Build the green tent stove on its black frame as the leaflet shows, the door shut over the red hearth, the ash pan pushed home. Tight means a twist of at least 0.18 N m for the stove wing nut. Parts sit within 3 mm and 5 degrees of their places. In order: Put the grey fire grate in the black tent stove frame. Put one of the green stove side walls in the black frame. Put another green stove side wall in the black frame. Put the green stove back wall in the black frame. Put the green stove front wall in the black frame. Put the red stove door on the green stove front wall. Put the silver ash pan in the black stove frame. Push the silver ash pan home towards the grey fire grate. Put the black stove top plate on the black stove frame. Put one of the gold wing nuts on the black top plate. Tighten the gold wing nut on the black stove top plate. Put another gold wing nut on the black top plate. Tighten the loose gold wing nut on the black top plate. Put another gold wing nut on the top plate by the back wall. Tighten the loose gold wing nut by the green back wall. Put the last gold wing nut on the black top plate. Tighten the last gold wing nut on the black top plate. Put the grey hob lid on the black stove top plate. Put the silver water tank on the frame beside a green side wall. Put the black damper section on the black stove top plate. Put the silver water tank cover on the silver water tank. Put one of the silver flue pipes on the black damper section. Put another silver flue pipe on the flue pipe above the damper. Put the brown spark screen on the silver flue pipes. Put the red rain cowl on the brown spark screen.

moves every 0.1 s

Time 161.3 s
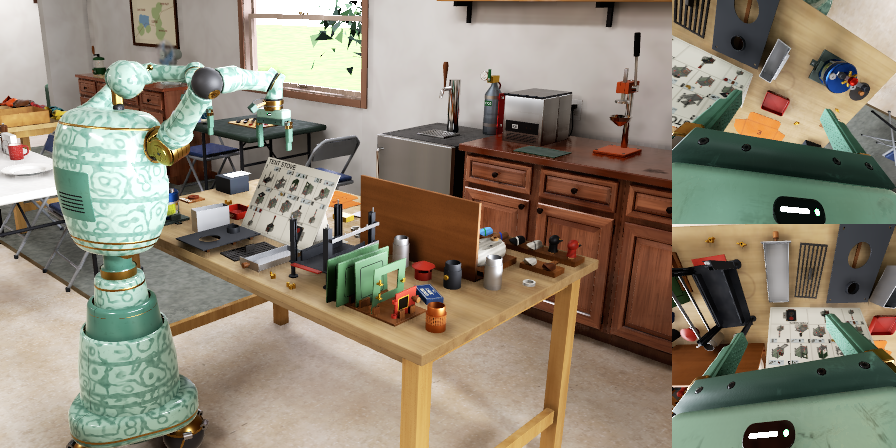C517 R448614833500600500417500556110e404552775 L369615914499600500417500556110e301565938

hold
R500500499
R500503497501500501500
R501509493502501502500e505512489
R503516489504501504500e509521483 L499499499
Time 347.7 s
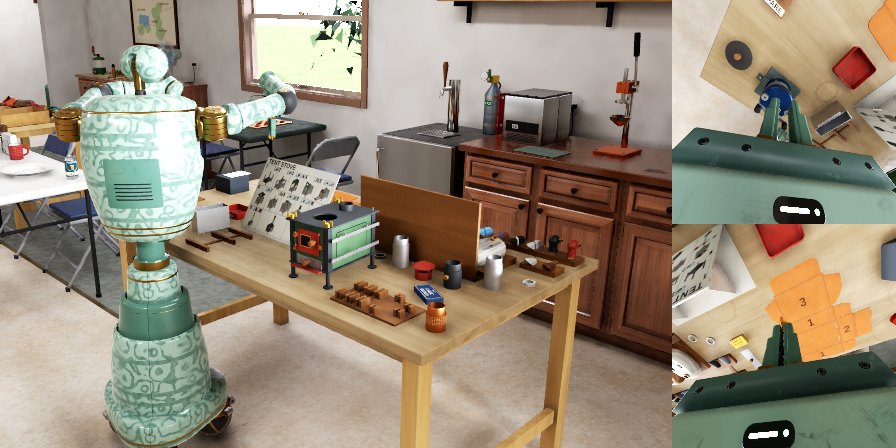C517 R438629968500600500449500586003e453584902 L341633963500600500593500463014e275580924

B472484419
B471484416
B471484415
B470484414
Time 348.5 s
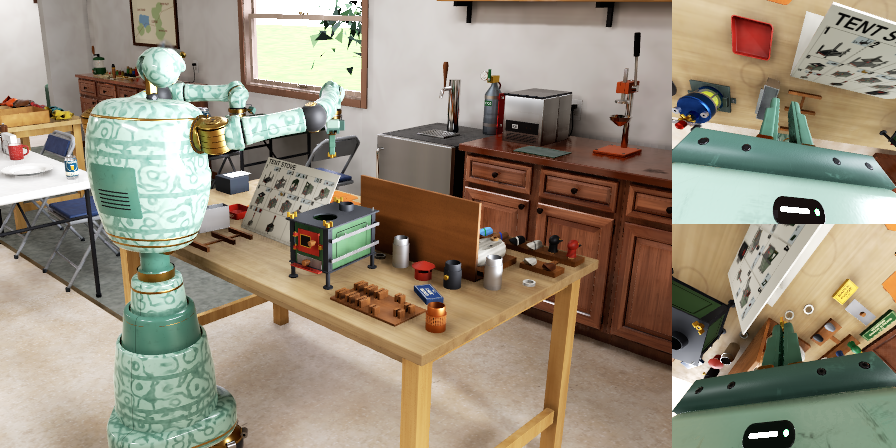C517 R498629879500600500495500600003e480584814 L410633920500600500565500424014e333580916

B476486428
B478486433
B479488439
B481489447
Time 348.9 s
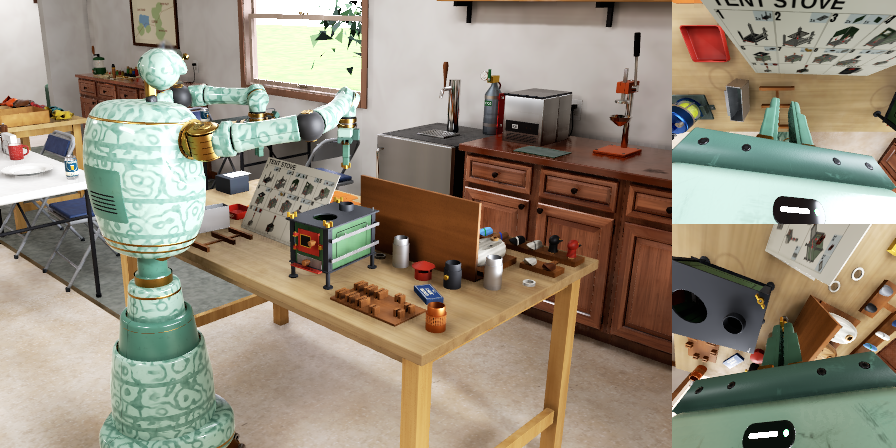C517 R508629837500600500515500599003e478584775 L430633894500600500549500413014e355580905

B484491453
B487492461
B490494469
B492495476
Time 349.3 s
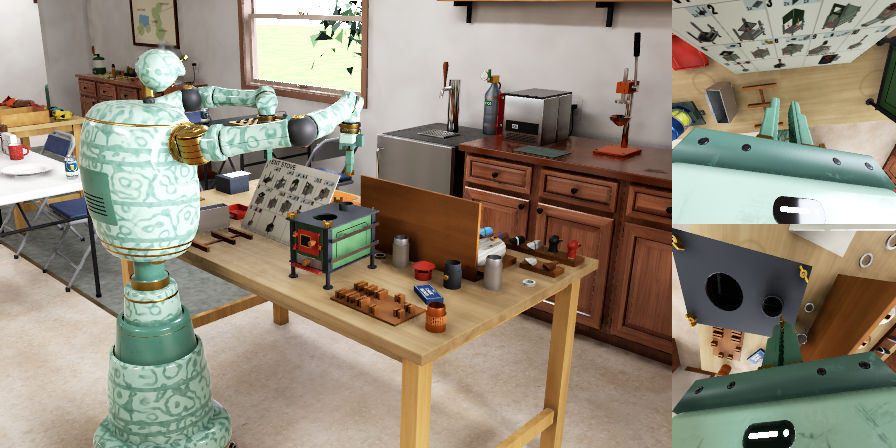C517 R510629813500600500525500597003e474584753 L439633879500600500539500408014e367580896

B495497484
hold
hold
hold
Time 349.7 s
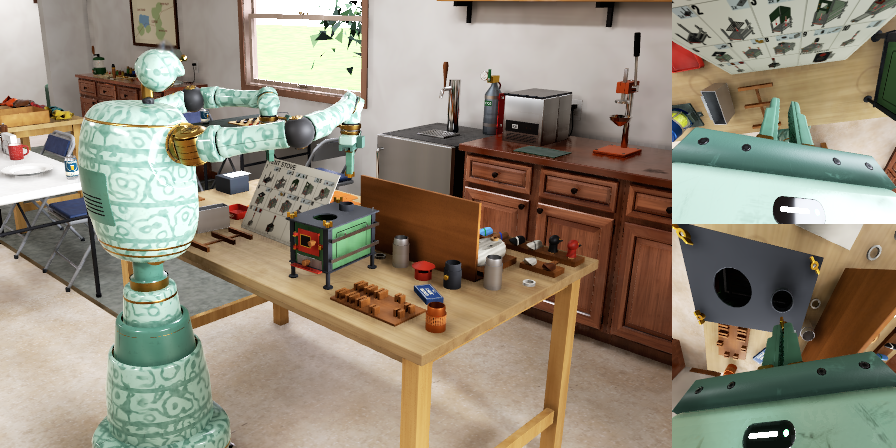C517 R510629809500600500527500596003e472584748 L440633876500600500538500407014e369580894

hold
hold
R505504498500503500500
R511511497500508500500
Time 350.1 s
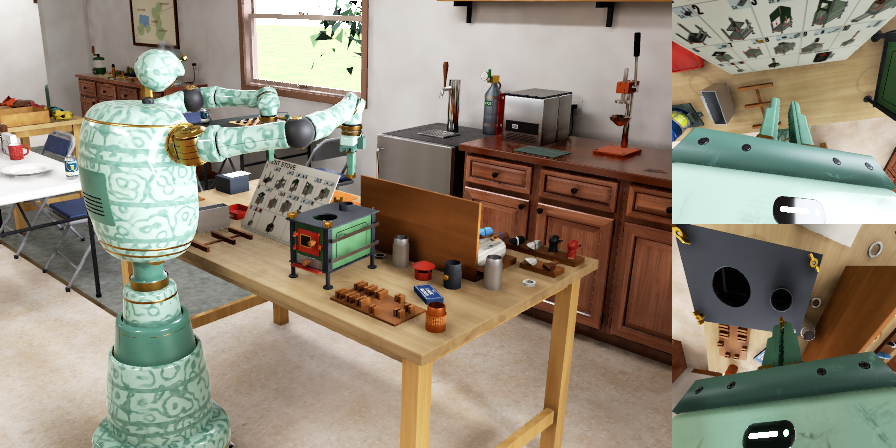C517 R512631809500600500530500595003e472584748 L440633876500600500538500407014e369580894

R520521495500513500500
R528529493500518500500
R533532492501521499500
R532530492501520499500
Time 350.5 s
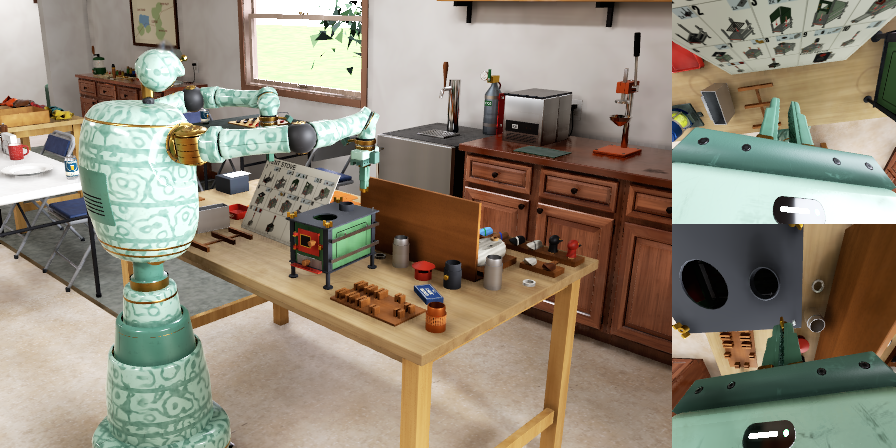C517 R524643806499600500554500584003e473589753 L440633876500600500538500407014e369580894

R525524493500516499500
R516516496500511499500
R508507498
R502501499
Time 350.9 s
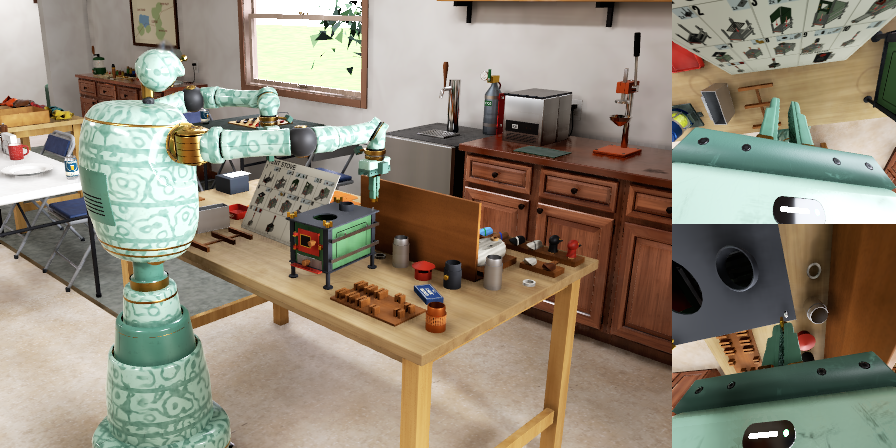C517 R530649804500600500565500576003e473593758 L440633876500600500538500407014e369580894

R499499500500500499500
hold
hold
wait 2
R499504502
